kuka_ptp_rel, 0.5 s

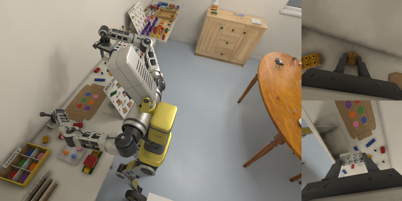R joints 131 49 -121 72 -66 99 -65, 490 -369 1123, 0 0 -100, 99 -13 0, 62. L joints 75 9 -101 42 58 -49 -119, 684 129 798, 55 9 -83, 16 -99 -1, 31. Torso joints 399. Base. Camera -122 568 1892, 16 -65 -74, -93 -34 10

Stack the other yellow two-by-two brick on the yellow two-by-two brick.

R: PTP_REL {A1 0.05, A2 0.03, A3 0.00, A4 0.09, A5 -0.01, A6 0.01, A7 0.06}
R: GRIP(52.4)
L: PTP_REL {A1 3.83, A2 6.33, A3 -0.08, A4 14.39, A5 -1.88, A6 -4.57, A7 3.91}
L: GRIP(0.0)
